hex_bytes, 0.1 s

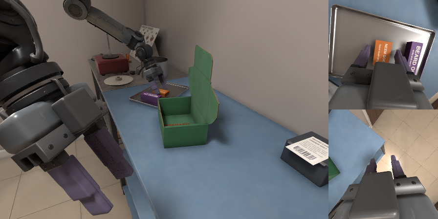R -70 193 160, 50 85 -18, -28 -3 -96, 44. L -23 392 936, 39 89 -23, -51 0 -86, 72. Base. Camera 425, -1 48 88, 100 2 0

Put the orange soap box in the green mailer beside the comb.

80080080080080080088A7FF7FF8077F9805800450800800800
